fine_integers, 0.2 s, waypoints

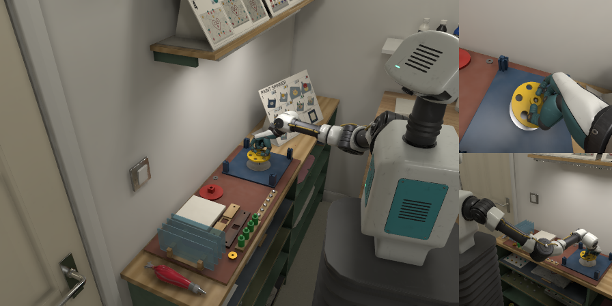R 465 -602 73, 10 28 -95, 92 -39 -2, 11, tips 18 29 107, 18 64 108, 6 45 63, -10 43 56, -22 42 51. Base. Camera 192 762 970, 24 -81 -54, -96 -28 -1
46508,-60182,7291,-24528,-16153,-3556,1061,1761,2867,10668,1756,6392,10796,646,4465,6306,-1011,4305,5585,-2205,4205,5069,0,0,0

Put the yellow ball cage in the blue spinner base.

46448,-60172,6788,-24539,-16150,-3551,0,1821,3418,10410,1858,5738,10549,645,4468,6366,-1023,4329,5574,-2168,4205,5060,0,16,1
